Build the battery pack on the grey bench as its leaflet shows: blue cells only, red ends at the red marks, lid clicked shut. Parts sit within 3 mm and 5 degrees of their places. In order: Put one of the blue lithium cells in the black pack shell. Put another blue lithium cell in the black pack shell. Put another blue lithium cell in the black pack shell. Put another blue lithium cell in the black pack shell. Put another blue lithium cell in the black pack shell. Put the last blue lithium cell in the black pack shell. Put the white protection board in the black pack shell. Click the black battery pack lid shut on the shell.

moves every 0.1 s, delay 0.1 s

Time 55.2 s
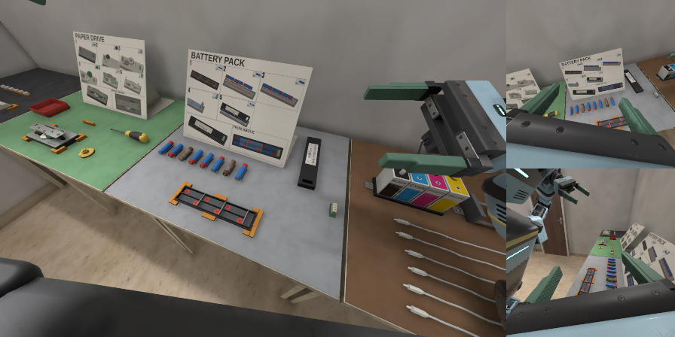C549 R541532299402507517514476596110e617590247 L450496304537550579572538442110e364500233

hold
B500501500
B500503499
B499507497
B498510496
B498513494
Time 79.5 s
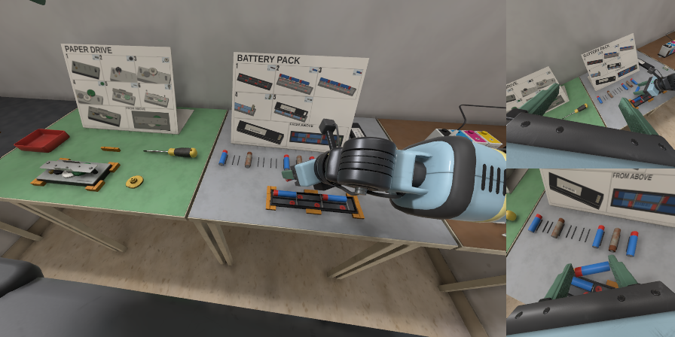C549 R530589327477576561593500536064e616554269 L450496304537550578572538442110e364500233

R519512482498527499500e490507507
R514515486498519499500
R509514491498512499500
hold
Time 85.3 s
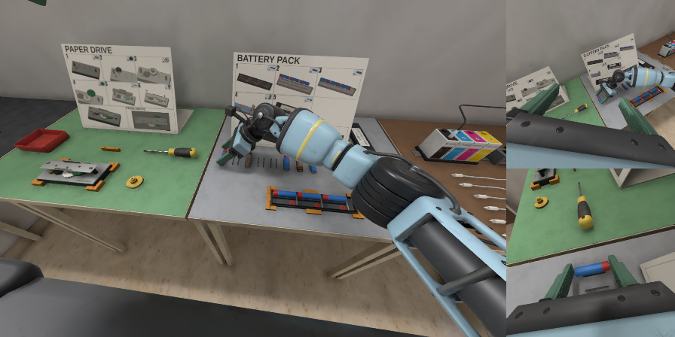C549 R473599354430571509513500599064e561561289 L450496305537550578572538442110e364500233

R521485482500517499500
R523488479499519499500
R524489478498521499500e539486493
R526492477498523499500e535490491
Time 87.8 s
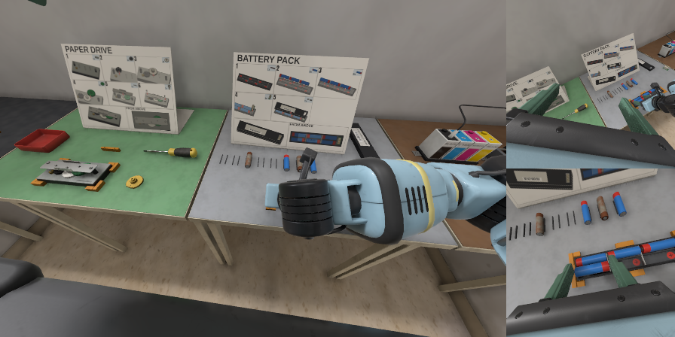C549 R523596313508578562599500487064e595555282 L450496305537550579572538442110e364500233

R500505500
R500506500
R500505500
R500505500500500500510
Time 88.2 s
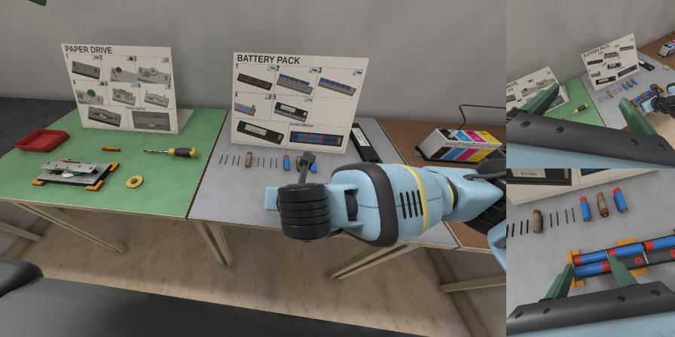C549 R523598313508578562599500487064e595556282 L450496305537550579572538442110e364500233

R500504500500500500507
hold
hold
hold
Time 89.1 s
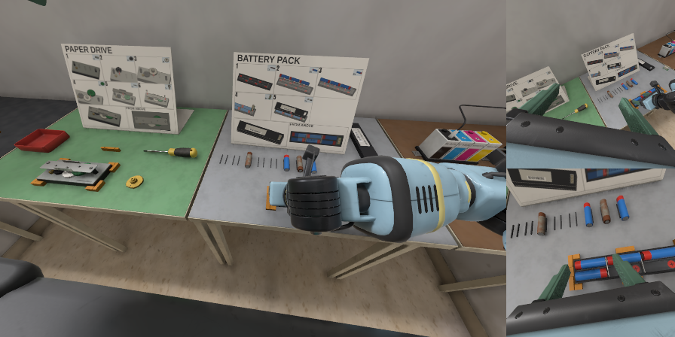C549 R524595316502578563600499497085e599554281 L450496305537550579572538442110e364500233

R519487524501469501500e548484468
R519491523501468501500e542487467
R517494522501469502500e532490471
R516496520501470502500e523488477
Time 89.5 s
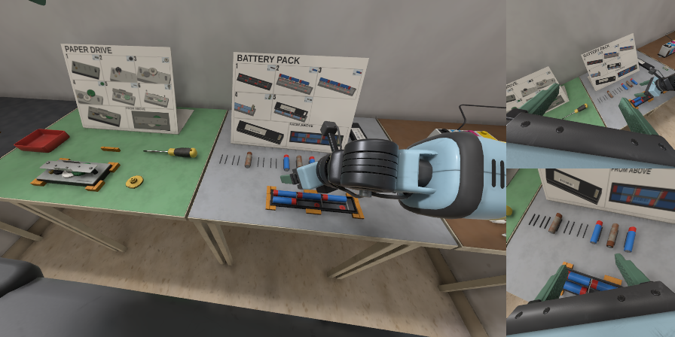C549 R531590325478578559593499536086e617547269 L450496304537550578572538442110e364500233

R516498518501472502500e517490482
R515499518502475501500
R514501517501477501500
R513501516501476501500
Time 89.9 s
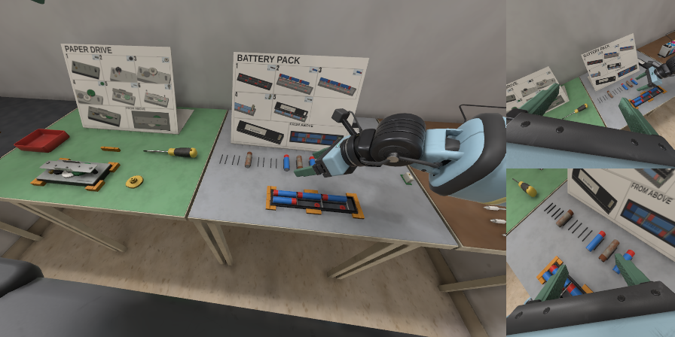C549 R539589334453576544568500573086e625544261 L450495304537550579572538442110e364499233

R513503516501476501500
R513505516501475501500e490523509
R515507516501473501500e484526514
R515511515501474501500e481520516
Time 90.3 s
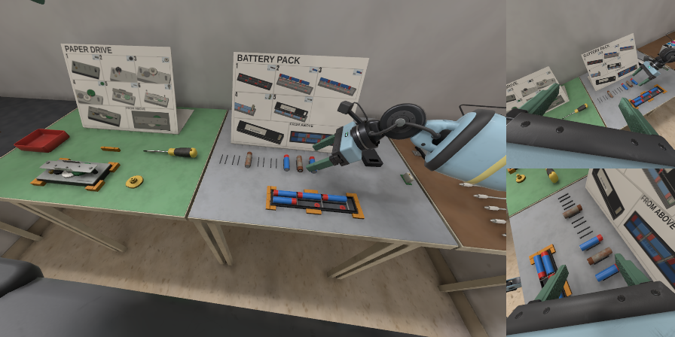C549 R545590341439575524537500593086e623549263 L450495304537550579572538442110e364499233

R511513512501480501500
R506514507500487500500
R503508503500493500500
hold
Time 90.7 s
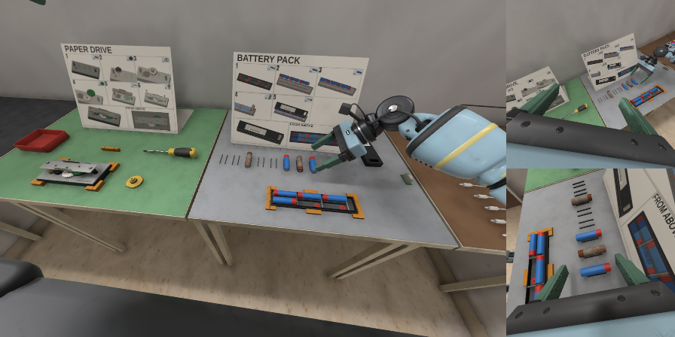C549 R549595345434575507511501599086e615556269 L450496304537550578572538442110e364499233

hold
R500506502501501499488
R499512504501502499500
R498513503
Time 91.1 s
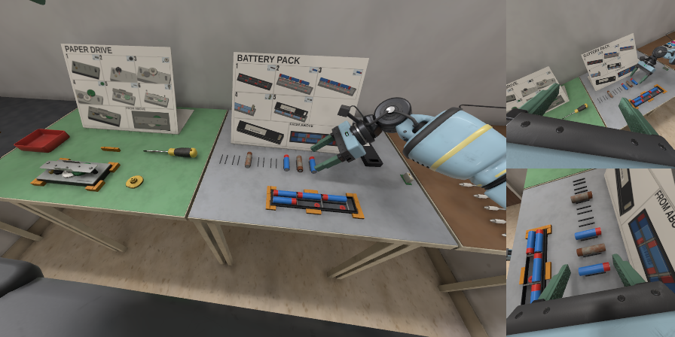C549 R549597345434575507511500599074e614556270 L450495304537550579572538442110e364499233

R499510501
R500506500
hold
hold
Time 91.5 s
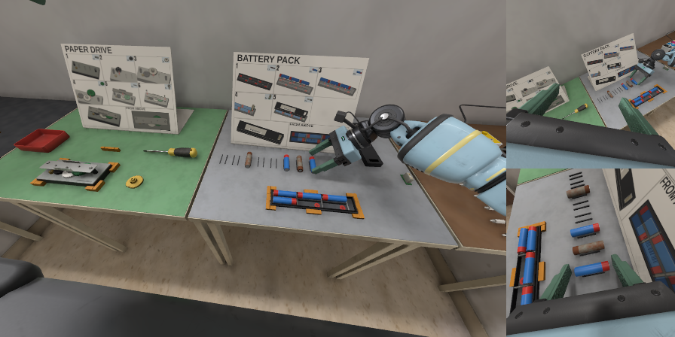C549 R549601346434575508512500599074e614558270 L450496304537550579572538442110e364499233

R500500500500500500487
hold
hold
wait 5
R500488496500504500496
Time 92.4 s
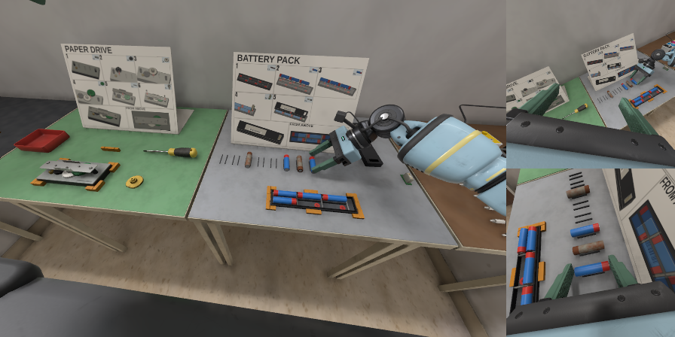C549 R549601346434575508512500599064e614558270 L450496304537550579572538442110e364499233

R501478491500508499500
R504476483500517499500
R505481476500526499500
R505486474499529499500
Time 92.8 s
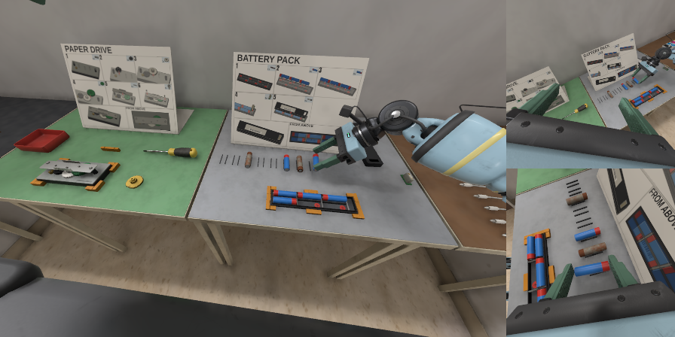C549 R549594342437576517525499597064e620555264 L450496304537550578572538442110e364500233

R504490476499529500500
R503495477499528500500
R503497476498528499500
R504498476498529499500e507505487
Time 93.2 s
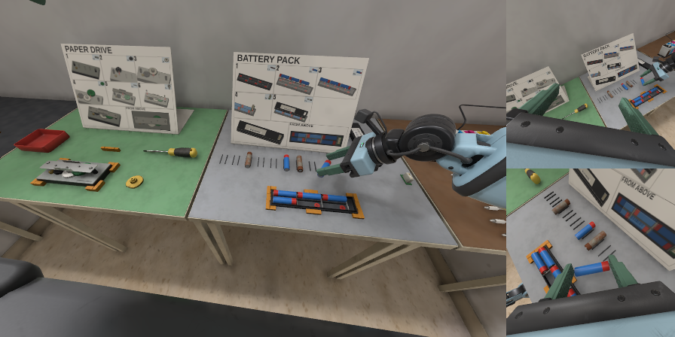C549 R552589332451576542564499577064e631549252 L450496304537550578572538442110e364500233

R505499476498531499500e504510492
R506502476498532499500e500507499
R506503476498533499500e497505506
R506505476499532499500e492506512
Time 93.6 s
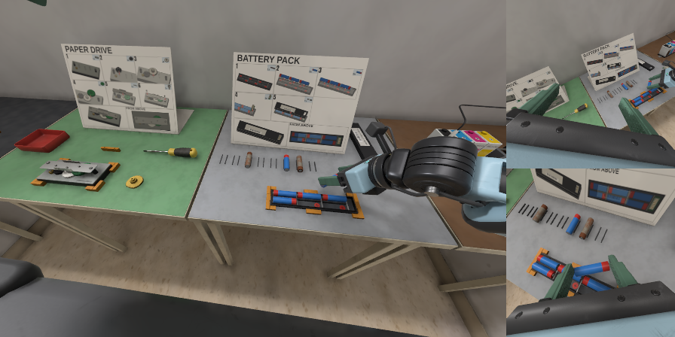C549 R554589321475578558591499541064e633551248 L450496305537550578572538442110e364500233

R506508477499530499500e489507516
R505511480498526500500
R503515485498520500500
R502514491499512499500
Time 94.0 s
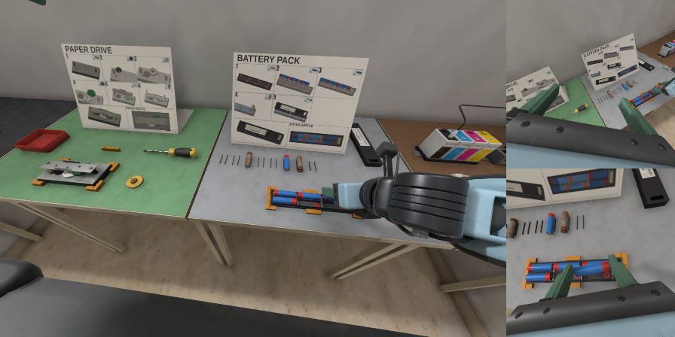C549 R556592311501578563600500498064e629554253 L450496304537550579572538442110e364500233

R501508496499505499500
hold
hold
hold
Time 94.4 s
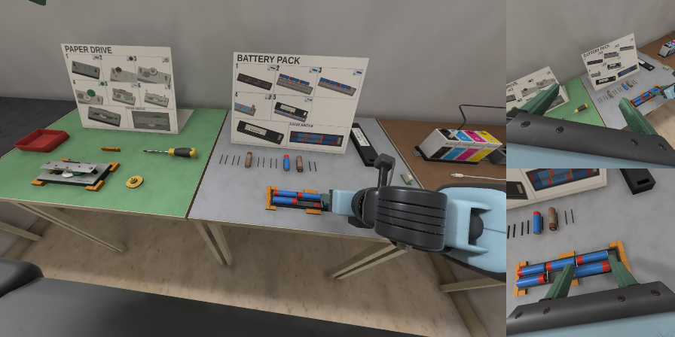C549 R557596309508579561599499487064e627557256 L450496304537550579572538442110e364499233

R501502501
R501504501500501500500
R501505501
R501505501
R501506500
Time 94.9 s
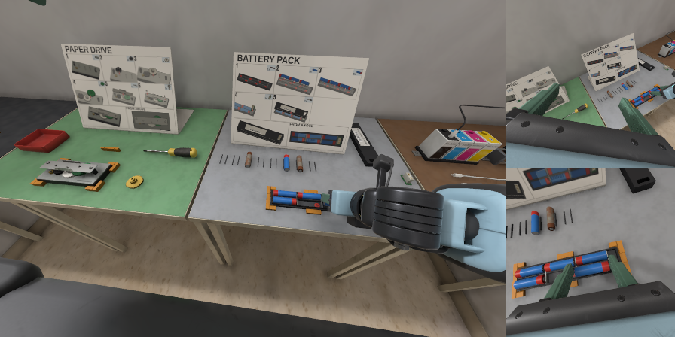C549 R557597309509579561599499487064e627558256 L450496304537550579572538442110e364500233

R500506500
R500505500
R500504500500500501510
R500503500500500501507
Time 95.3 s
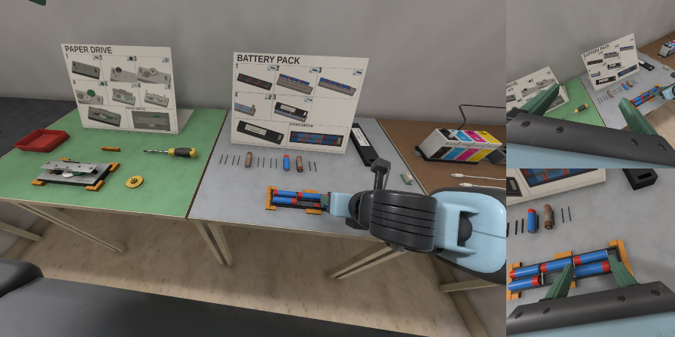C549 R557600309509579561599499487064e627559255 L450496304537550579572538442110e364500233

hold
hold
hold
hold
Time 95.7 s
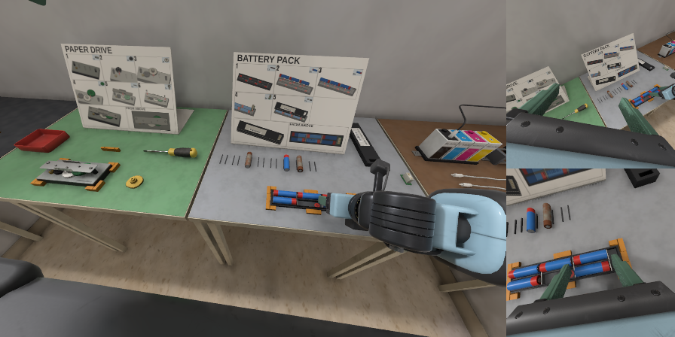C549 R557600310508579561599500487074e627559255 L450496305537550579572538442110e364500233

hold
hold
hold
R496489505501496500500
R492479511501492500515
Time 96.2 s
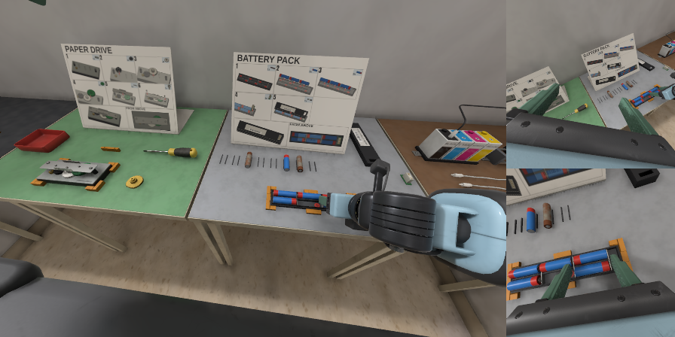C549 R557600310508579561599500487071e627559255 L450496305537550579572538442110e364500233

R485477520501482500500
R480481527501473500500e502485501
R478486529502469501500e502486500
R478490529502467501500
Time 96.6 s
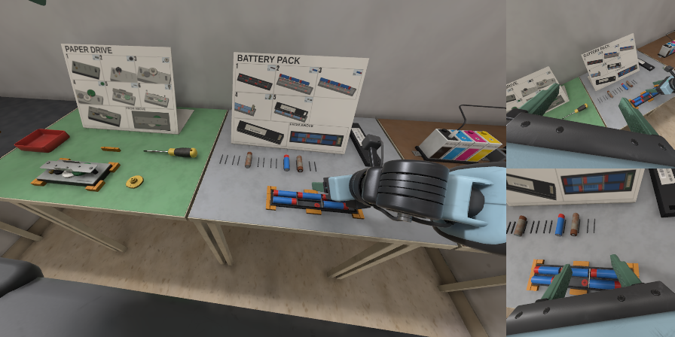C549 R550591319489578562598499518077e627554256 L450496305537550579572538442110e364500233

R479494528502467501500
R479496528502467502500
R479498527502468502500
R480499527502468502500
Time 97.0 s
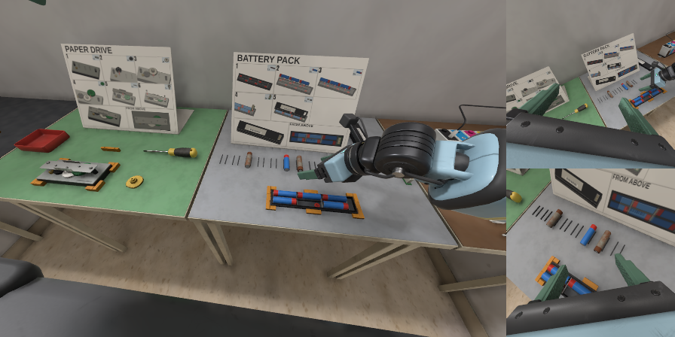C549 R542589329464577553582500557086e626551258 L450496304537550579572538442110e364500233

R481501526502469502500
R482503525502470502500
R482506523501471502500
R483509522501472501500
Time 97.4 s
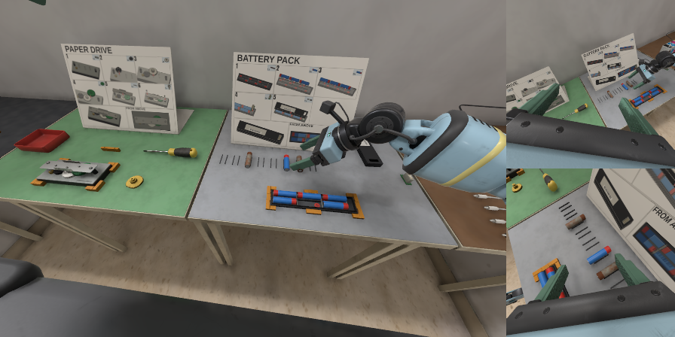C549 R533589342440575528543500590086e618553267 L450496304536550579572538442110e364499233

R486512517501476501500
R490515512501483501500
R495512507501491501500
hold
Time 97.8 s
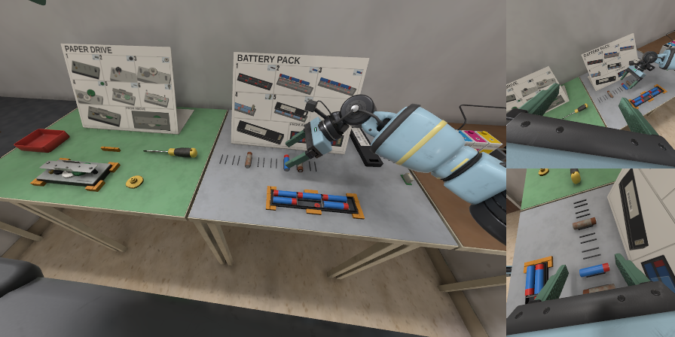C549 R527595348433574509513500599086e604558276 L450496304536550579572538442110e364499233

hold
R500506500500500499500
R500512500
R500514500
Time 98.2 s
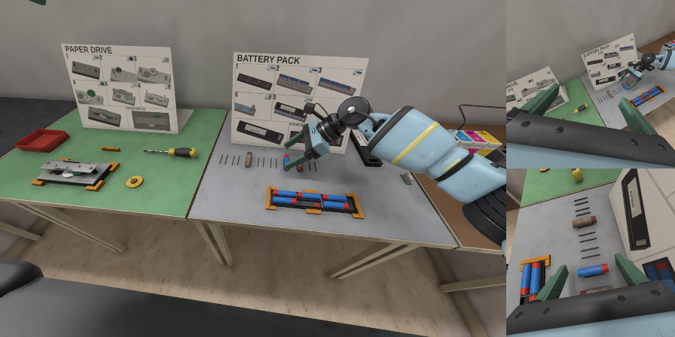C549 R527597349433574508511500599086e603560277 L450496304537550579572538442110e364499233

R501511500
hold
hold
R500500500500500500475
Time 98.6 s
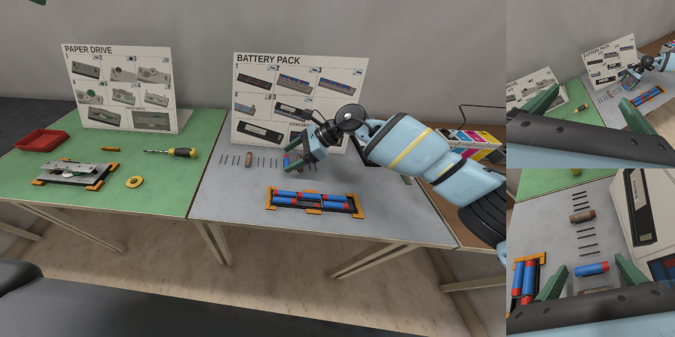C549 R527600349433574508511500599086e602562277 L450496304537550579572538442110e364500233

hold
hold
hold
hold
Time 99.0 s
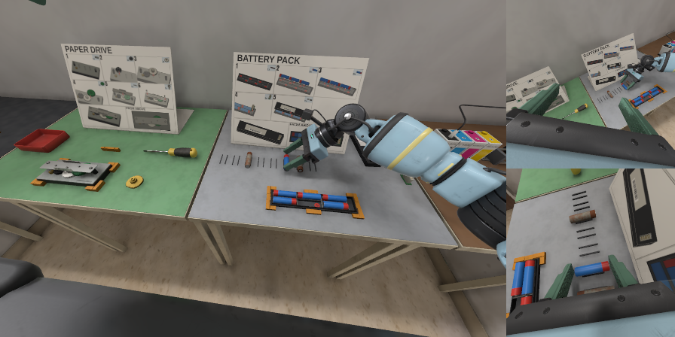C549 R527600349433574508511500599064e602562277 L450496304537550579572538442110e364500233

hold
R501489495500503500496
R503478490500508500500
R506476484500517499500
R507481478499525498500e535479478
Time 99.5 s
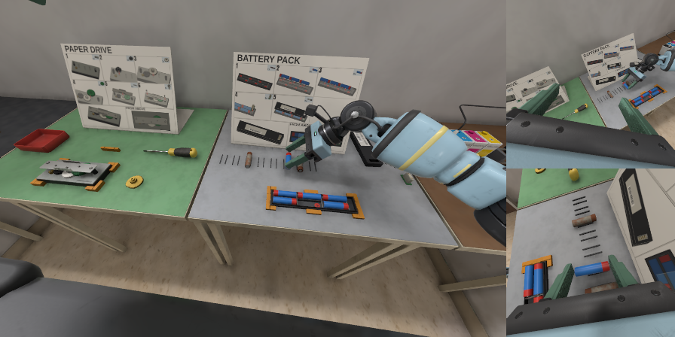C549 R528595346435575514520499598064e606559275 L450496305537550578572538442110e364500233

R507486475499528499500
R507491475499528500500
R507494476498528500500e517495484
R507496477498528499500
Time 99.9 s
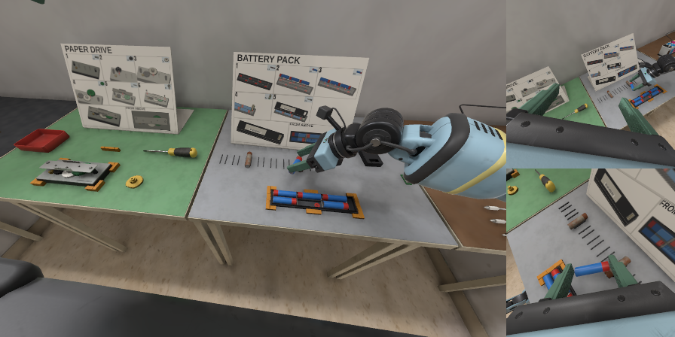C549 R531589335447575539558499581064e619551266 L450495304537550578572538442110e364499233

R507498478498529499500
R508500477498531499500
R509501476498532499500
R509502475499533499500
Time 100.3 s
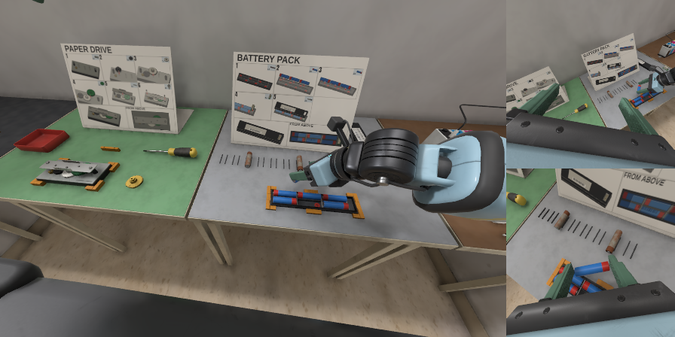C549 R535589325469577556588500548064e622552263 L450495304537550579572538442110e364499233

R509505475499533499500
R509508477498531499500e480505517
R508511480498527499500
R506514485498520499500
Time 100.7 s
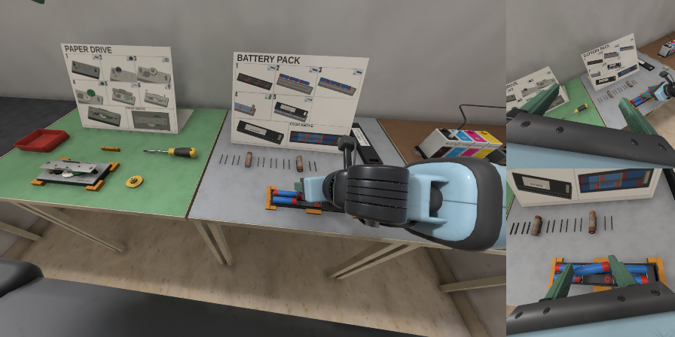C549 R539591315497577563600500504064e617555267 L450495304537550579572538442110e364500233

R504515490498513499500
R502508495
hold
R499500500500500500500
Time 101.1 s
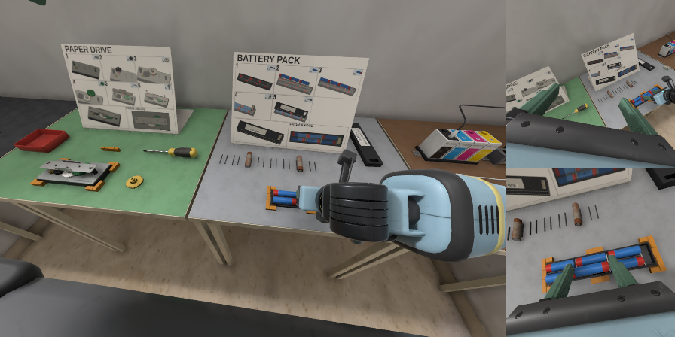C549 R540595311508578562599500488064e612558271 L450496304537550578572538442110e364499233

hold
R500500500
R500501500
R500503500
R500505499
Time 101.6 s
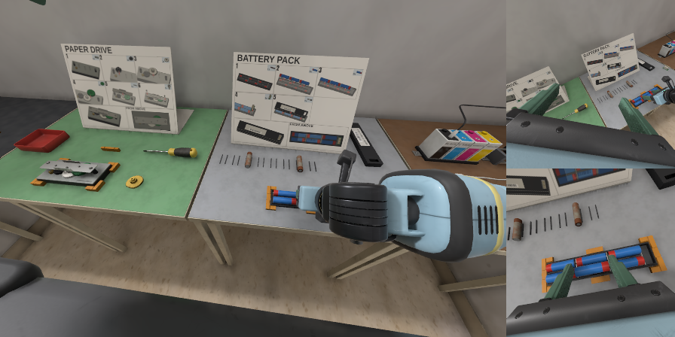C549 R540595311508578562599500488064e612558271 L450496304537550579572538442110e364499233

R500506499
R500505500
R500505500500501500500
R500505500500501500510
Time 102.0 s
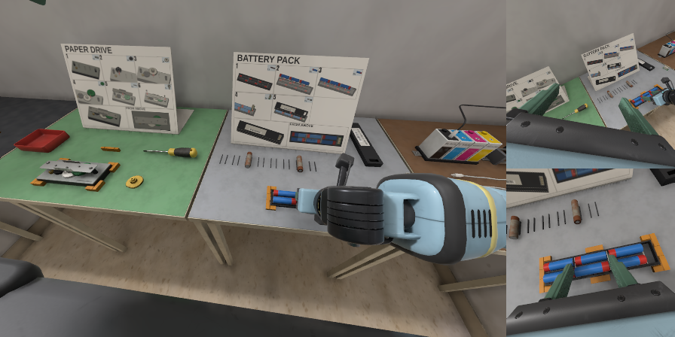C549 R540598311508578562599500488064e612560270 L450496304537550579572538442110e364499233

R500503500500500500507
R500500500
hold
hold
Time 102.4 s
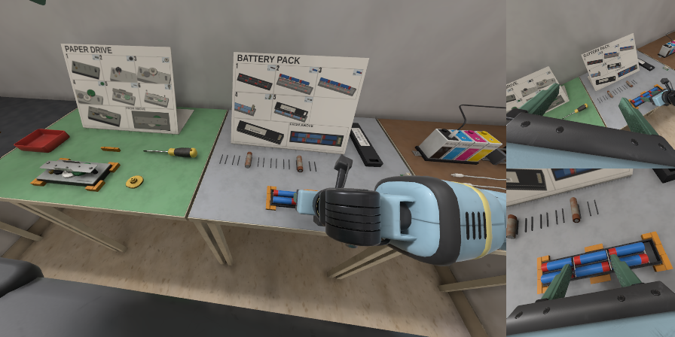C549 R540599311508578562599500487071e612561270 L450496304537550579572538442110e364499233

hold
R508491502
R518482505500500500463
R534481509
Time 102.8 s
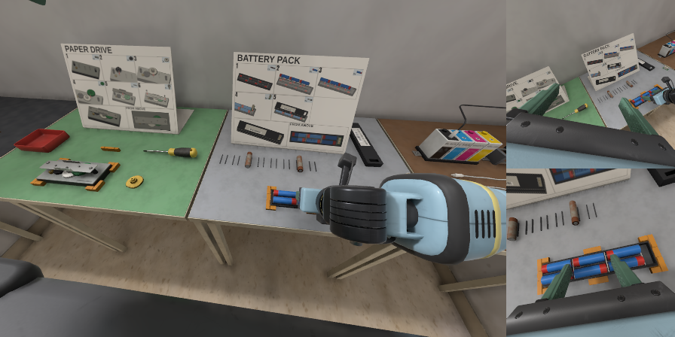C549 R542596312508578562599500487071e613560270 L450496304537550578572538442110e364500233

R548484512501501500500e537481465
R556487513
R558491514
R558495514501500500500
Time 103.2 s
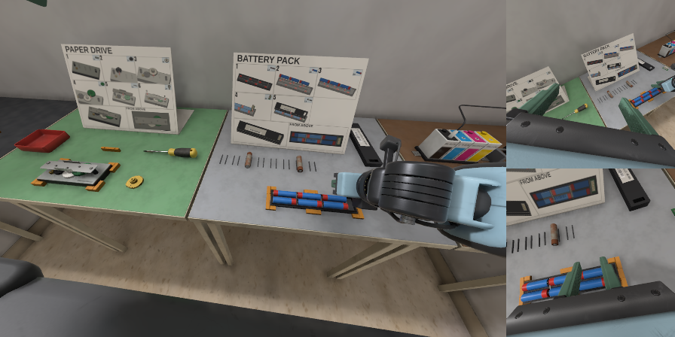C549 R563590317509578562599500486034e627553256 L450496305537550579572538442110e364500233

R558496515
R559498514501501500500
R559500514501501500500e515491463
R559502514502501499500e511493468
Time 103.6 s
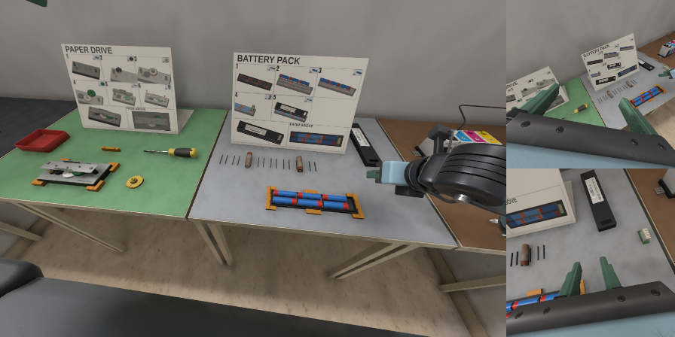C549 R585589322509577563599500486034e638550237 L450496305537550578572538442110e364500233

R558503514e508496473
R555506513e505496481
R550508512501500500500
R538511509
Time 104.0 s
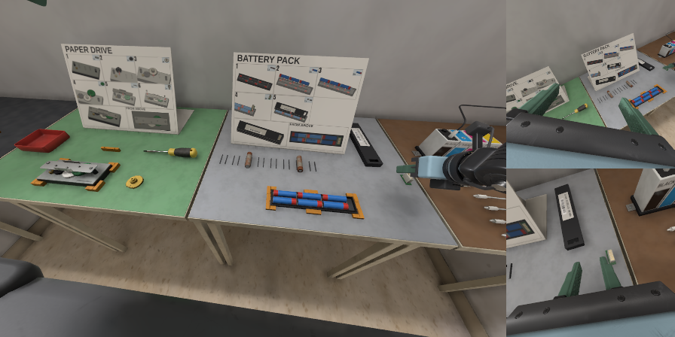C549 R613590329510576564599500485034e642547225 L450496305537550578572538442110e364499233

R524512505501501500500
R511509502
R504503501
hold
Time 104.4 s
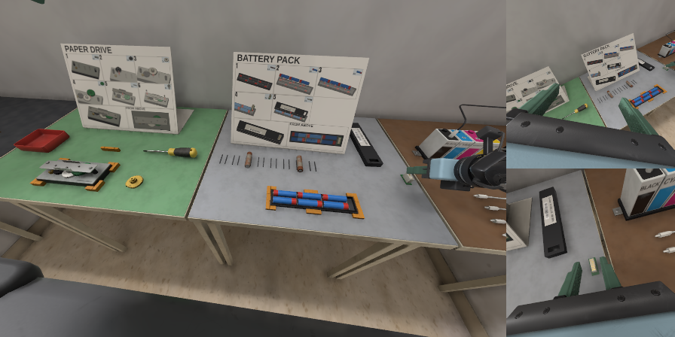C549 R622594331510576565599500485034e642547223 L450495304537550579572538442110e364499233

hold
R500507504500498500500
R500514507500496500500
R500517506500497500500
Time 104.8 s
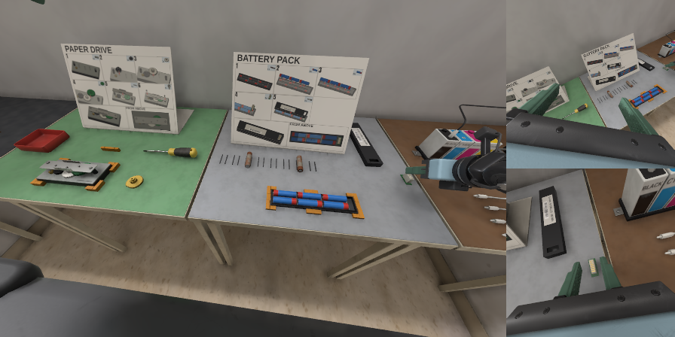C549 R622596332509576565599500487034e642548223 L450495304537550579572538442110e364499233

R500514503
R500508500
hold
hold
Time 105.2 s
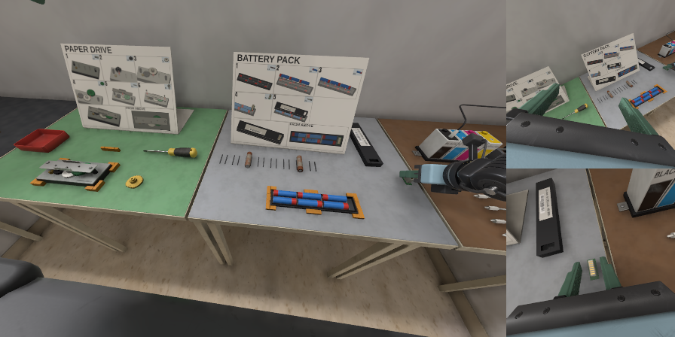C549 R622601333508575565599500488034e642549225 L450495304537550579572538442110e364499233

R500500500500499500473
hold
hold
hold
